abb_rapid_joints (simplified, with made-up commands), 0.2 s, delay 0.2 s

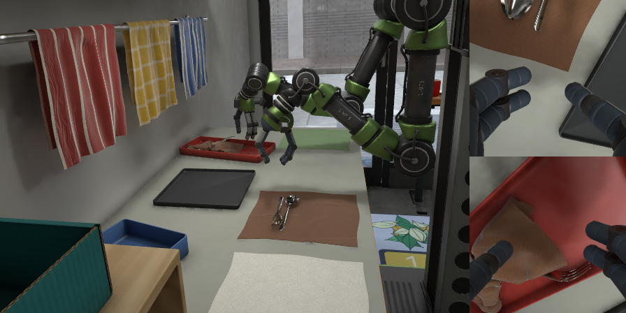R joints -15 19 100 -35 -91 -127, 621 -143 82, 9 0 -100, -69 72 -6, 64, tips 0 -40 145, 12 41 147, -12 40 147. L joints -5 -7 138 -14 -88 -164, 450 225 112, 9 0 -100, 96 28 8, 30, tips 0 24 145, 12 -23 146, -12 -23 147. Torso joints 549. Base. Camera 284 1332 515, 24 -91 -33, -97 -23 -6
T_ROB_R: MoveAbsJ [-14.6,19.5,99.5,-34.9,-90.7,-126.9], v10, fine, tool0;
T_ROB_R: g_MoveTo 63.7;
T_ROB_R: Set_thumb [0.0,-40.2,145.4];
T_ROB_R: Set_index [11.5,41.3,146.8];
T_ROB_R: Set_middle [-11.5,39.8,146.5];
T_ROB_L: MoveAbsJ [-5.1,-6.9,138.3,-14.2,-87.8,-163.7], v10, fine, tool0;
T_ROB_L: g_MoveTo 29.8;
T_ROB_L: Set_thumb [0.0,24.2,145.4];
T_ROB_L: Set_index [11.5,-22.9,146.4];
T_ROB_L: Set_middle [-11.5,-22.6,146.6];
Set_torso [549.0];
Set_base [0.0,0.0,0.0];

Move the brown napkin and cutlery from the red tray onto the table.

T_ROB_R: MoveAbsJ [-14.1,21.7,95.4,-25.8,-82.8,-141.5], v200, fine, tool0;
T_ROB_R: g_MoveTo 50.7;
T_ROB_R: Set_thumb [0.0,-32.7,144.9];
T_ROB_R: Set_index [11.5,34.3,146.3];
T_ROB_R: Set_middle [-11.5,33.1,146.1];
T_ROB_L: g_MoveTo 29.6;
T_ROB_L: Set_thumb [0.0,24.4,145.4];
T_ROB_L: Set_index [11.5,-23.0,146.3];
T_ROB_L: Set_middle [-11.5,-22.7,146.5];
Set_base [0.1,0.0,0.0];
